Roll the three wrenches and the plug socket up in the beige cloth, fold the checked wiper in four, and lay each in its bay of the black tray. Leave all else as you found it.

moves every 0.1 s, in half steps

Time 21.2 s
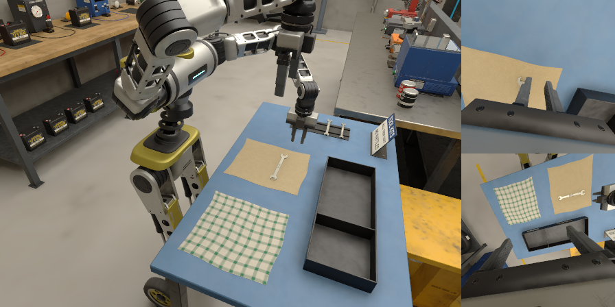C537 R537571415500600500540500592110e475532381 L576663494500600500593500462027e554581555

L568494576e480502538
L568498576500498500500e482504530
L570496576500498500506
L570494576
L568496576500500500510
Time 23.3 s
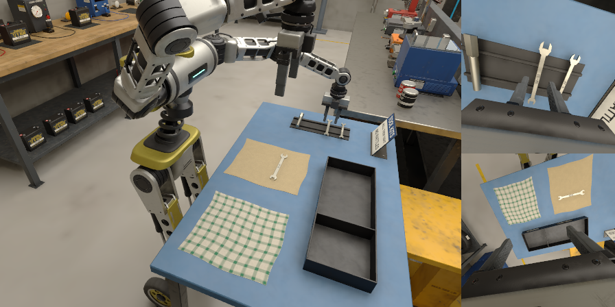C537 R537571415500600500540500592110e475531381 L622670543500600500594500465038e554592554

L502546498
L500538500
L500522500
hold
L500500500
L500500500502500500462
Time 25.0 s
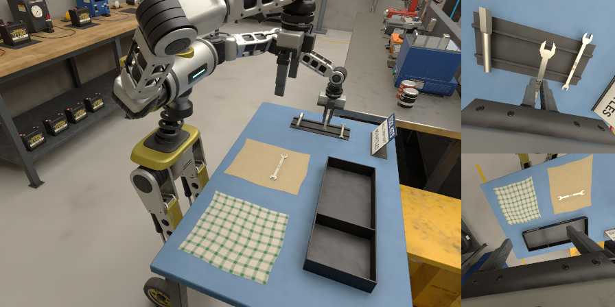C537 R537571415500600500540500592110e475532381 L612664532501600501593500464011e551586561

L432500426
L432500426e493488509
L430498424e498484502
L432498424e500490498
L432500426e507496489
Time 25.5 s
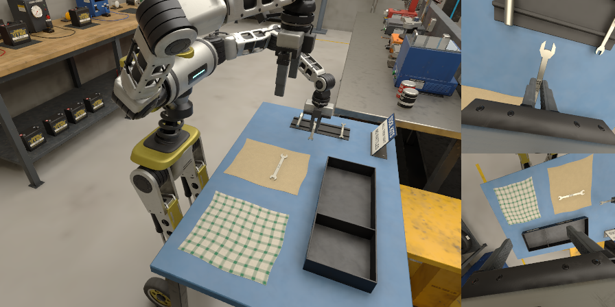C537 R537572415500600500540500592110e475532381 L593664511500600500593500464011e549583563

L432500426500502500500e510492483
L432500426
L432500426
L430498424
L430498426
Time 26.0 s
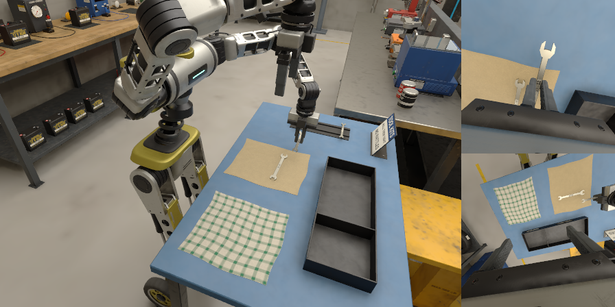C537 R537571415500600500540500592110e475532381 L573664491501600500593499463011e554582556

L432498426498502502500e522494450
L432500426e523494440
L434508428e522502432
L439520433
L461542457
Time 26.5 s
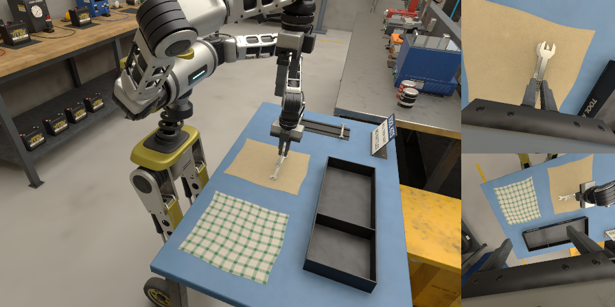C537 R537572414500600500540500592110e475532381 L556667471500600500592500462011e560582539

L484558482500502500500
L496554498
L500536500
L500518500
hold
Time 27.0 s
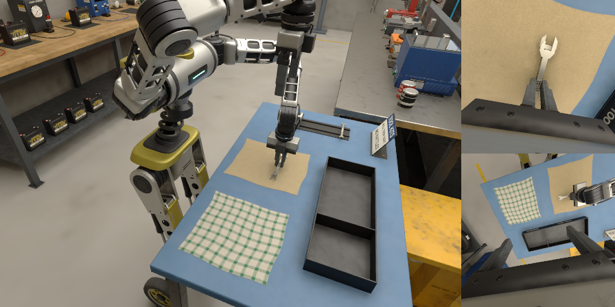C537 R537571415500600500540500592110e475532381 L555678470500600500592500461011e561589534

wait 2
L502500502500500500511
hold
L500500500
hold
L500482500
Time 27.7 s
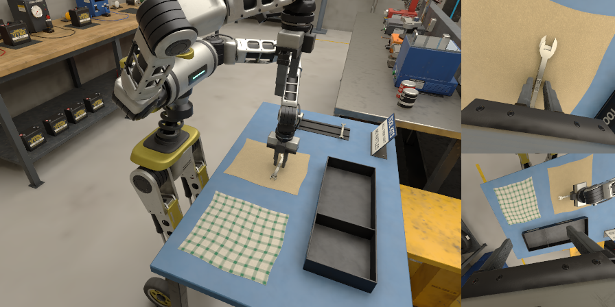C537 R537571415500600500540500592110e475532381 L555678470500600500592500461022e561589534

L500452500
L515438512498500498500e495458530
L541442533497498494500
L561460549497498492500
L573480563499500494500
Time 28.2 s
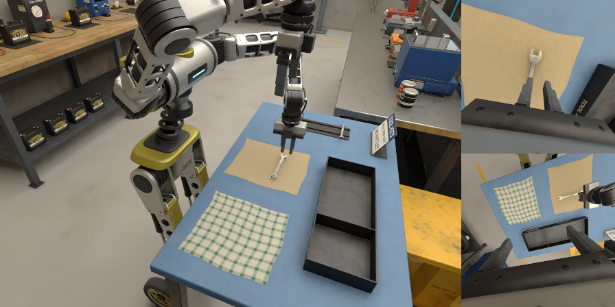C537 R537572415500600500540500592110e475532381 L563664477504600498592495462022e558581544

L583492568499500494505
L583496570497500494500
L583496570497500494500e476496548
L583496568499500494500
L583496568499498492500
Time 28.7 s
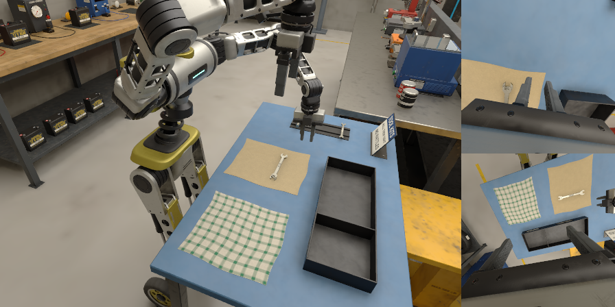C537 R537571415500600500540500592110e475532381 L586663496510599495592489462027e552581559

L583496570497498492500
L583496570497500494506
L583496570499500494500
L583496568499500492507e498502504
L583496568499500492500e502500496
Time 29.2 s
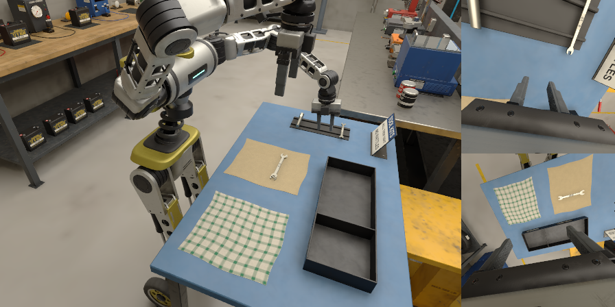C537 R537571415500600500540500592110e475532381 L607661513516599493591483463038e549583564

L583494568499498494500
L583494568497498494500
L579496567497500492500
L575496565499500492500
L561496549499500494500
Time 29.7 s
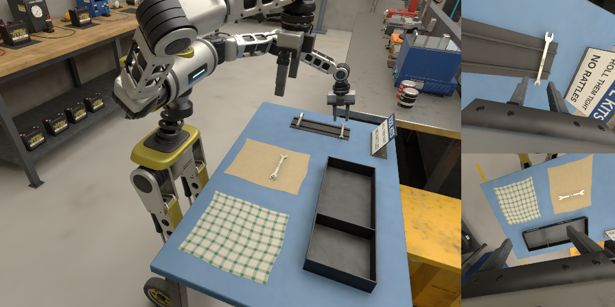C537 R537571415500600500540500592110e475532381 L631660534522597490590476465038e552587558

L535498526
L515498512
hold
hold
hold
hold
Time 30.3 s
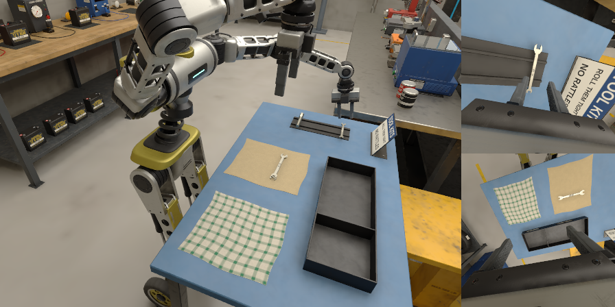C537 R537571415500600500540500592110e475532381 L636660538524597490590474465038e554589555

L504526498500496498500
L506552497500492496500
L505562494500492498500
L502556498500494498500
L502548498
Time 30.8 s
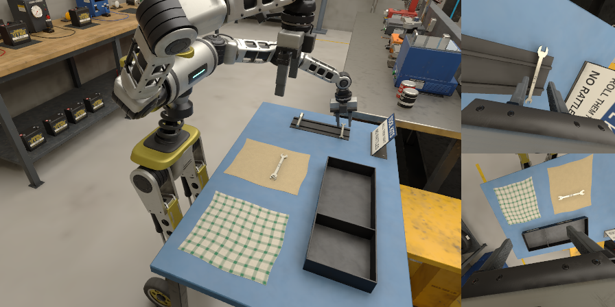C537 R537571415500600500540500592110e475532381 L637672537526596491591473470038e555596551

L500538500
L500522500
L500506500
L500504500500500500462
hold
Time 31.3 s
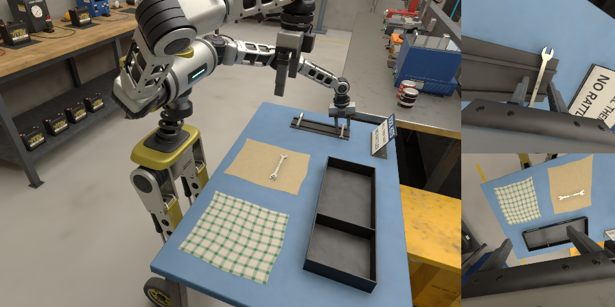C537 R537571415500600500540500592110e475531381 L637676537526596492591472470037e556599549

hold
L500502500
hold
hold
L500472500e501472510
L496444496502500502500
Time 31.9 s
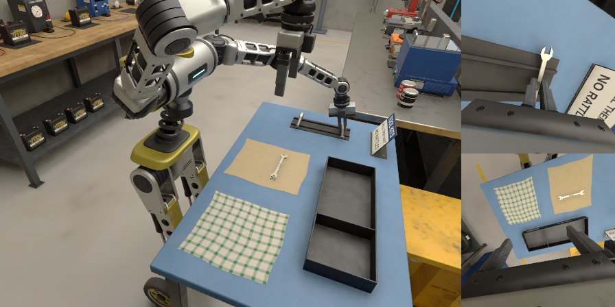C537 R537571415500600500540500592110e475531381 L637675537526596491591472470009e556597550

L472438479502502504500
L444454457501502508500
L428476444503502508500
L421492437503502508500
L419498432501502508500
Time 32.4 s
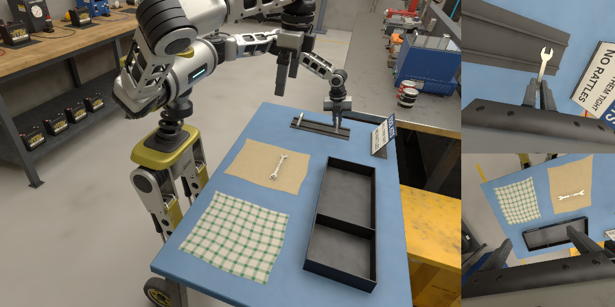C537 R537571415500600500540500592110e475531381 L623664525521598494592478468009e551586560

L417500432501502508500e490482513
L417500432503502506500e498478502
L417500432503502506500
L417500432501502508500
L419500434501502508500
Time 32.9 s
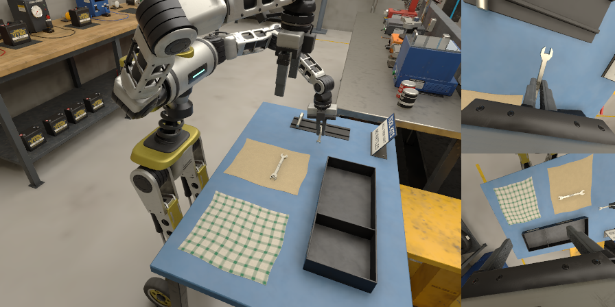C537 R537571415500600500540500592110e475531381 L599664506514599495593485466009e551582561

L419500434501502508500
L419500432503502508500e515488472
L419500432503502506500
L419498432501502506500
L417498432501502508500
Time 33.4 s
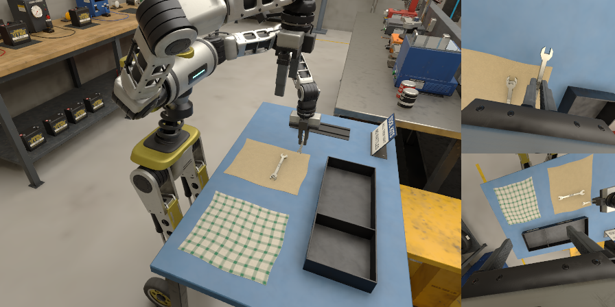C537 R537571415500600500540500592110e475532381 L577664488508600497593491464009e555580553

L417500434503502508500e523494442
L419504434503502508500
L425512437501502508500
L446536458501502506500
L472556479501502506500
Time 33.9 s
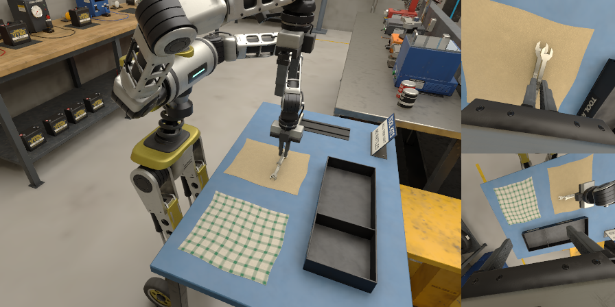C537 R537572415500600500540500592110e475531381 L557666472502600500592498462009e560582536

L489552493
L498536498
L500518500
hold
hold
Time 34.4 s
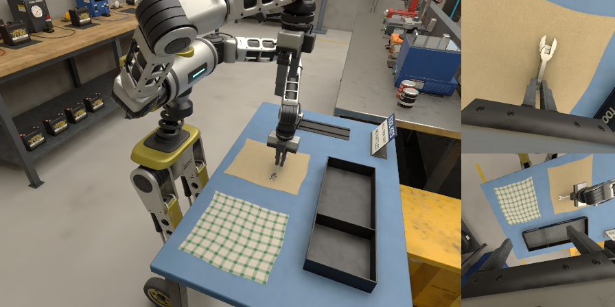C537 R537571415500600500540500592110e475531381 L555677470500600500592500461009e561587534

hold
hold
L500500500500500500513
hold
hold
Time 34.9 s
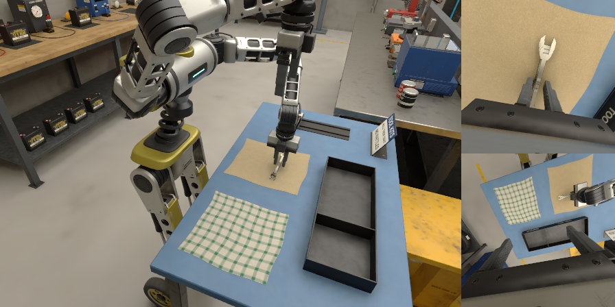C537 R537571415500600500540500592110e475531381 L555677471500600500592500461022e561587534

L500482500e502484502
L500452500e499464510
L510440521
L522448555500498500500
L533468582
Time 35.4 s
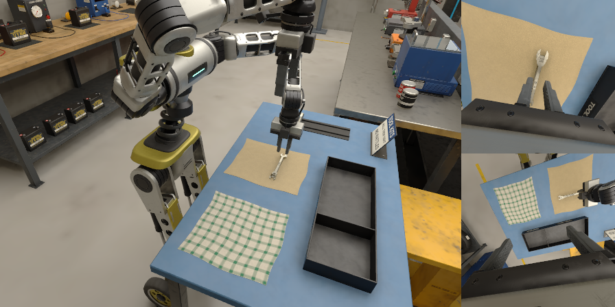C537 R537572414500600500540500592110e475531381 L558665479500600500593500462022e559580542

L538484593500498500506
L539494597
L539496597
L539496599
L539496599502498500504
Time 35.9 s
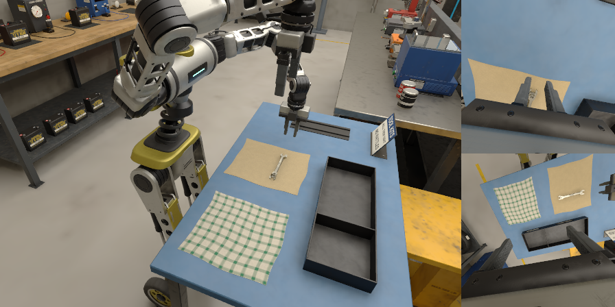C537 R537571415500600500540500592110e475531381 L568663503500600499593500463028e547581567

L539496599
L541494599
L541494599
L539496597500498498506
L539496597
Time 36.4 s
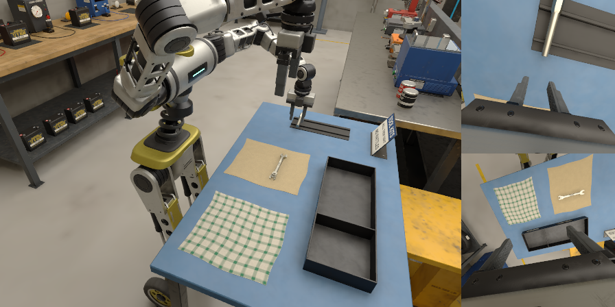C537 R537571415500600500540500592110e475531381 L580661533500600499593500464038e533584581

L539494599
L538494595
L536496591502498500500
L528498570
L516498536
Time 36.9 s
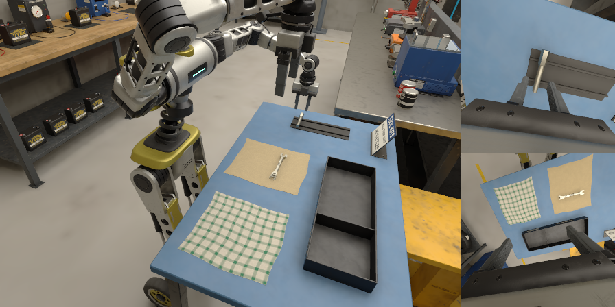C537 R537571415500600500540500592110e475531381 L589660556500600500594500465038e527585585

L507498513
hold
hold
L500504498
L502522496
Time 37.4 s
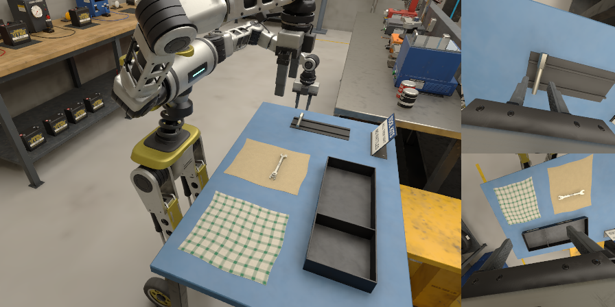C537 R537571415500600500540500592110e475531381 L590661557500600500594500465038e527585585

L505542494500502500500
L507552495
L507554495
L502546496
L500534498
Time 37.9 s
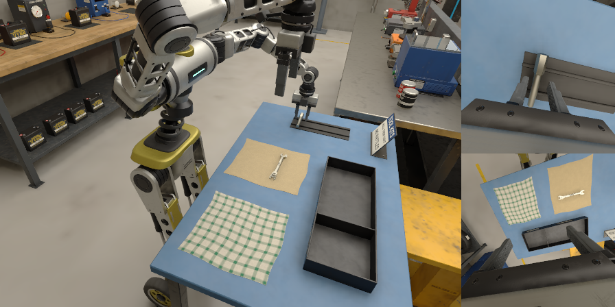C537 R537571415500600500540500592110e475531381 L591674556500600500593500465038e532587582

L500518500
L500506500
hold
L500500500500500500462
L500500500
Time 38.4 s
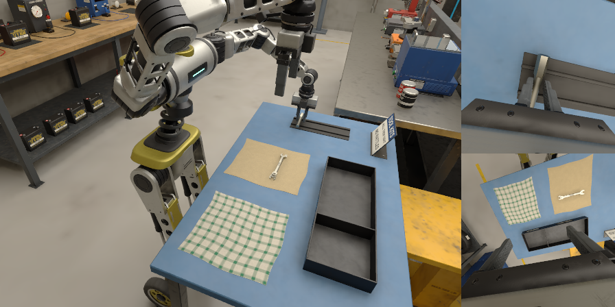C537 R537571415500600500540500592110e475531381 L591676556500600500593500465021e533587581

hold
hold
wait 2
R504524500500514500494 L500472500
R508548499500526500488 L498446496
R508558497500532500500 L487442474
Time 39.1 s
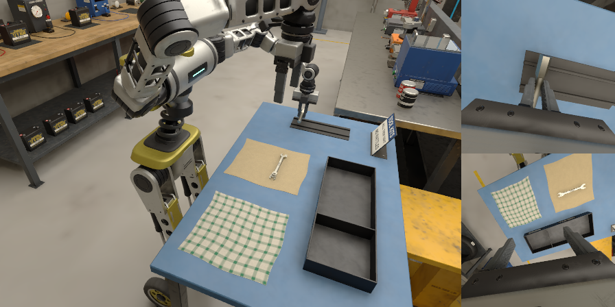C537 R539578414500600500551500586098e476532380 L591668555500600500594500465015e531586583

R508560497500534500493 L473452451
R510560499500534500500e506506499 L466472430500502500500
R510560499500534500494e508504501 L459492419
R510560499500532500500e510506499 L455500414
R510562497500532500493e512510499 L456502412
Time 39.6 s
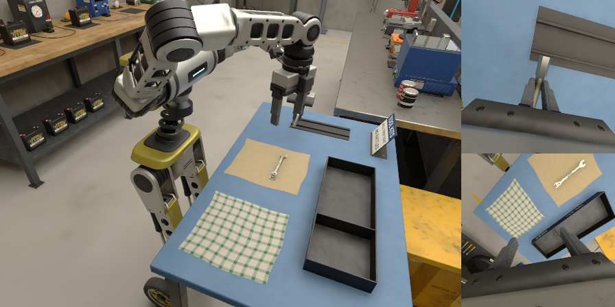C537 R541594414499600500574501567085e478534379 L581663536501600500593500464015e531585583

R510560497500534498500e512510499 L456502412e531494477
R510560499500534498494e514510502 L455500414498502502500e533492472
R510560499500534500500e518510504 L457500415e538492466
R510560497500534500494e520512504 L455502414
R510560497500534500500e520518500 L455500414
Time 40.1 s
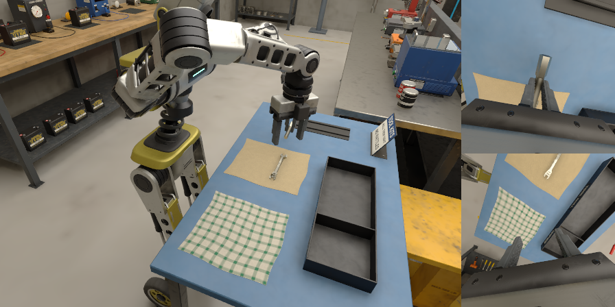C537 R544612413500600500593500536066e483537380 L567664510500600500593500463015e541584574

R508560499500534500493e523528493 L455500414
R510560499500532498500e523528493 L455500414
R510560499500532498494e523530493 L455500414500502500500
R510560499500534500500e524540487 L455500414
R510560497500534500493e523540491 L457502415
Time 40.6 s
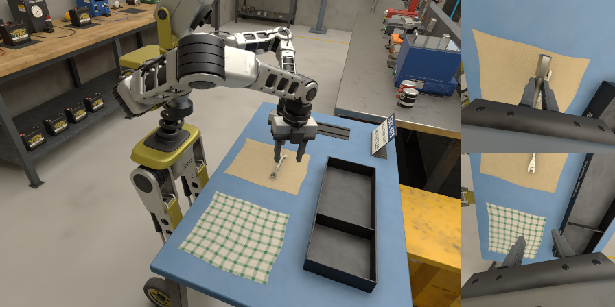C537 R547630413500600500600500504046e490546378 L555664486500600500593500462015e554583555

R510560497500534500500e523536495 L459514417
R510560499500534500494e521540492 L462528427
R510560499500534498500 L477544455498502500500
R510560499500534498494e520538498 L492554485
R510556499500532500500e519544494 L500548500
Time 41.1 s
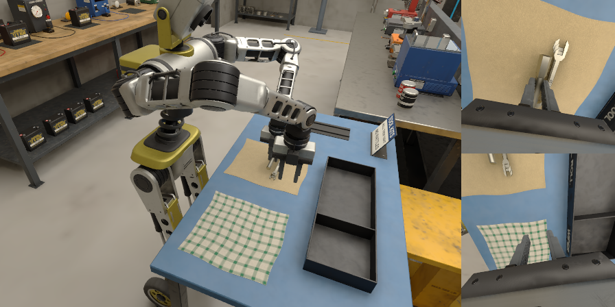C537 R550646413500600500596500471034e496557377 L548674473500600500592500461015e560589538

R508550499500528500500e515544494 L502534502
R504530498500516500500e508528497 L500518500
R500510500
hold
hold
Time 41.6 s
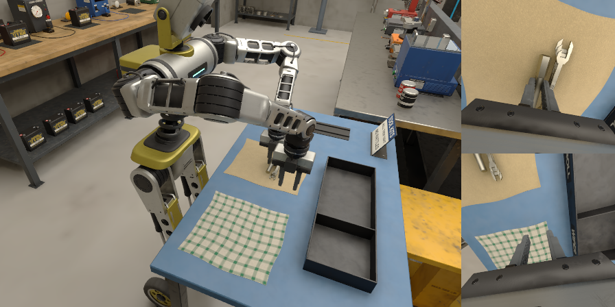C537 R550652413500600500592500462034e499563376 L548678473500600500592500461015e560592537

L500500500500500500510
L500500500500500500507
hold
hold
R500502500 L500496500
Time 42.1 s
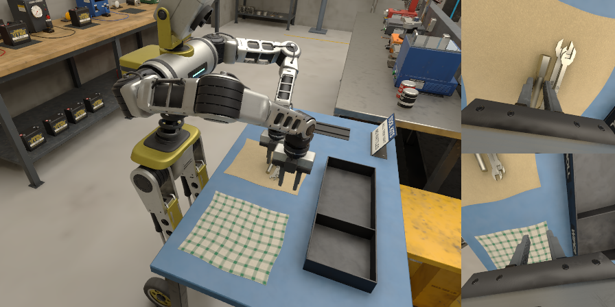C537 R550652413500600500592500462034e498563376 L548678473500600500592500461022e560592537

R500520500 L500474500
R502540502 L504450502
R507554513 L521440510
R511558527 L540444519500500500506
R518538550 L561468529
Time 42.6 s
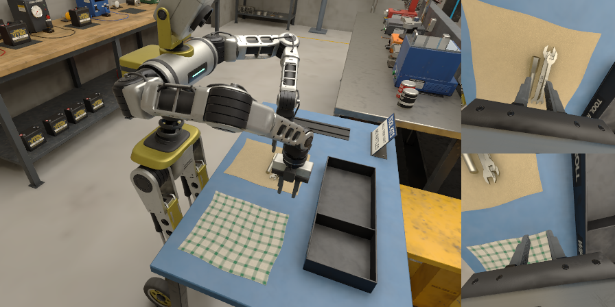C537 R552663416500600500592500462034e503570379 L553666475501600499592499461028e559585543

R527514567500502498500 L578492537502500502506
R532502576 L586500540
R530500574 L584502538e491492523
R525500563 L577502535
R518500550 L565500532
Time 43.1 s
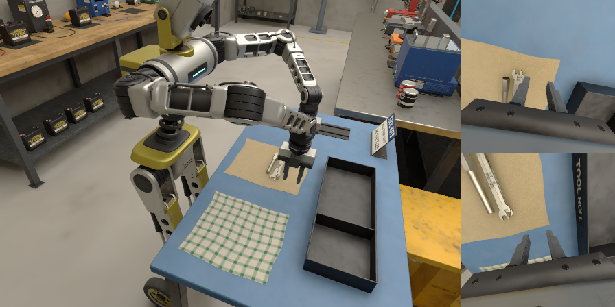C537 R560665436500600500592500461034e512575393 L577665486499600500592501461034e556584550

R513498530 L542500521
R508498515 L521500508
R503500506 L508500503
L502500500
hold
hold
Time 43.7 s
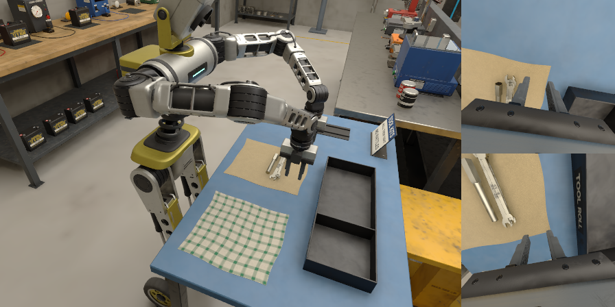C537 R561665439500600500592500461034e513576397 L582665488499600500592500461034e556584551

R502530498 L502530498
R504558496500498500500 L506558497
R506562499500498502500 L508564497500498498500
R504552498 L506552497
R502534500 L502534498
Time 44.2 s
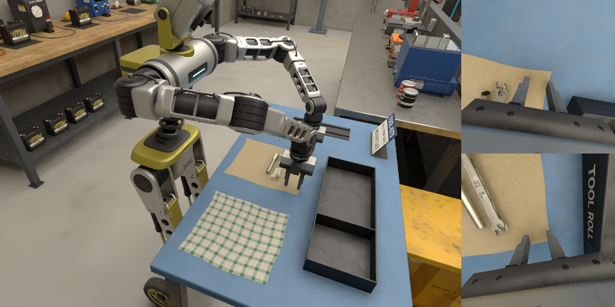C537 R562677439499600500592501462034e515585400 L583677488500600500593500462034e557590547

R500518498500500498491 L500518500500500500492
R500508498
R498502500500500500490 L496504502500500500490
R496502502500500502491
R496502502500500502490 L496504504500500500493
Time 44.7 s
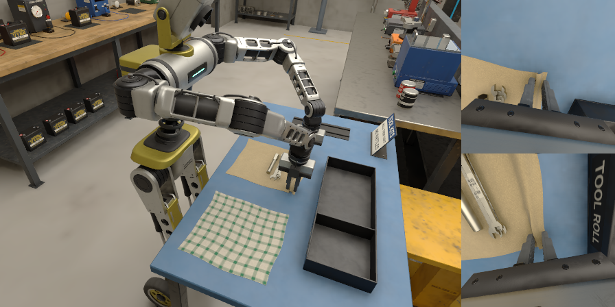C537 R562679439500600500592500462016e515586400 L583679487501600500592499462016e557591547

R496502502500500500493
R496502500500500500494 L496504504500500502495
R496504500 L496504504
L496504504
R496502500
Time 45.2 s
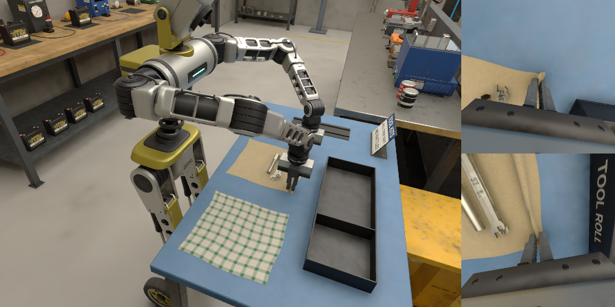C537 R561679439500600500592500462008e515586400 L582679488500600500592500462006e557591547

hold
hold
hold
R487480505 L485480508e496480514
R473456511 L470456515
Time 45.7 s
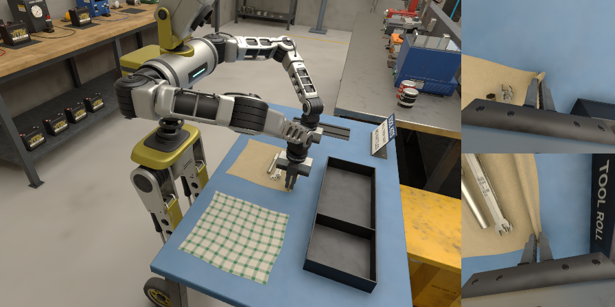C537 R559676440500600500592500462007e514584399 L580676489500600500592500462006e557590548

R458448517 L456446519
R445456522 L443456524
R439476525 L439478525
R439500525 L437500527
R447520520 L445522524
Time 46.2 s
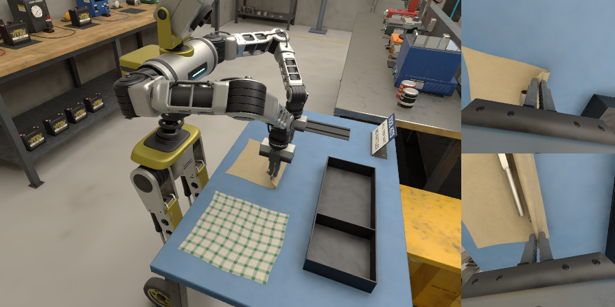C537 R545669446500600500592500462007e512573396 L565669495500600500592500462006e551586560

R460532518 L458536517
R473540511 L473542511
R481540508 L481540508
R490524503 L489524505
hold
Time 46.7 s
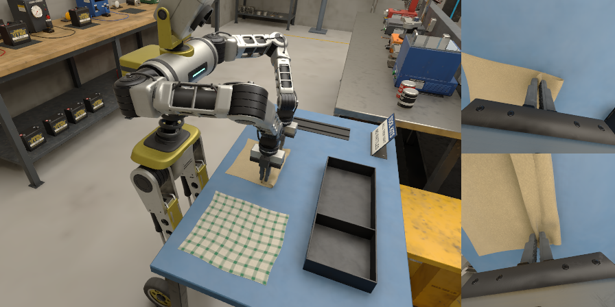C537 R538678449500600500592500462007e514577399 L558678498500600500592500462006e550590562

hold
hold
R494502501500500500506 L496502504500500500510
R487502505500500500517 L489502507500500500518e500492500
R483502506 L485502508e498496502
R481502510 L485500506
